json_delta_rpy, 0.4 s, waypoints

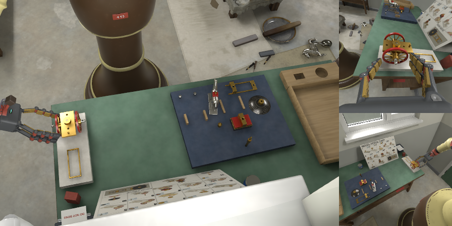R 555 -319 66, 17 82 -55, 98 -6 21, 88. Camera 1151 -96 1126, -46 16 -88, 26 97 4

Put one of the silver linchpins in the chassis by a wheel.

{"arm": {"position": {"x": -5.1, "y": -19.3, "z": 50.0}, "rotation": {"roll": -0.3, "pitch": 0.3, "yaw": 0.1}, "grip": 0.37}}
